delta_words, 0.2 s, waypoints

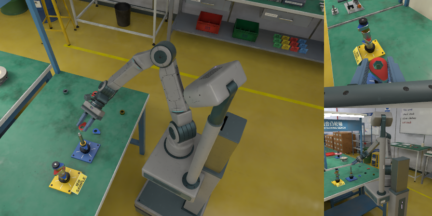R -339 1004 653, -52 53 -67, -79 1 62, 36. Base. Camera 1221, 4 79 62, 100 -6 0

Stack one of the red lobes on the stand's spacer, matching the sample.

R left 13 down 5 near 17 tipaway 0 close 10 B500500500
